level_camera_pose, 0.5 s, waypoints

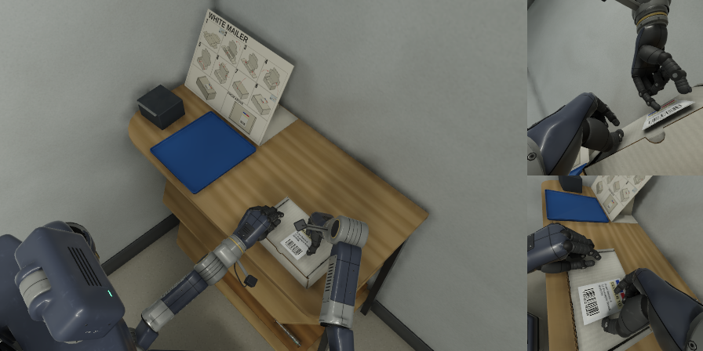R 123 1083 580, -26 96 -11, 1 12 99, 32, tips 15 15 125, 14 80 125, 6 44 74, -10 41 66, -21 39 60. L 41 1085 651, 62 52 59, -35 85 -38, 0, tips 15 -38 124, 15 -60 126, 7 -43 74, -10 -40 66, -21 -39 60. Base. Camera 2019, 0 80 60, 100 0 0
R531771395474596489501512599032t500500500i500500500m500500500r500500500l500500500 L510771413562552559465585462000t500500500i500500500m500500500r500500500l500500500 B500500500

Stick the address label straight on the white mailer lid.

R520773389474596487501514599029t500501500i501495500m500500499r500500499 L511773413561553559464585461021t499522503r500500499
